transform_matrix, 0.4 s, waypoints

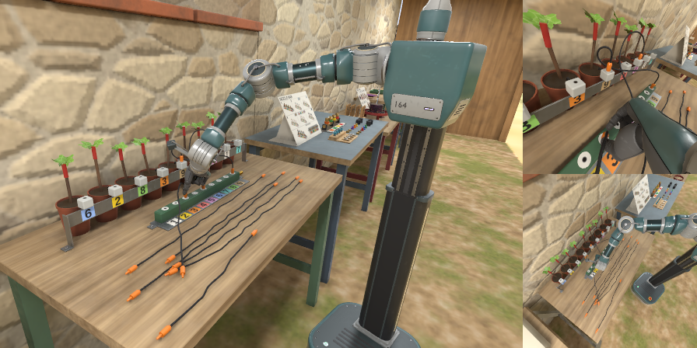R 467 -572 76, 24 -30 -92, -77 -64 0, 6, tips 15 32 124, 15 62 126, 7 45 63, -10 43 56, -22 41 51. Base. Camera 1036 318 558, -68 -63 -37, -70 72 6
matrix: 0.592 -0.769 0.243 0.467 -0.709 -0.640 -0.296 -0.572 0.383 0.003 -0.924 0.076; gripper: 0.006; thumb: 0.015 0.032 0.124; index: 0.015 0.062 0.126; middle: 0.007 0.045 0.063; ring: -0.010 0.043 0.056; little: -0.022 0.041 0.051
base: 0.000 0.000 0.000

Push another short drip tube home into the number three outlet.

matrix: 0.644 -0.765 0.031 0.469 -0.764 -0.644 -0.042 -0.574 0.052 0.003 -0.999 0.085; gripper: 0.010; thumb: 0.015 0.029 0.124; index: 0.015 0.065 0.126; middle: 0.007 0.043 0.069; ring: -0.010 0.041 0.063; little: -0.022 0.040 0.055
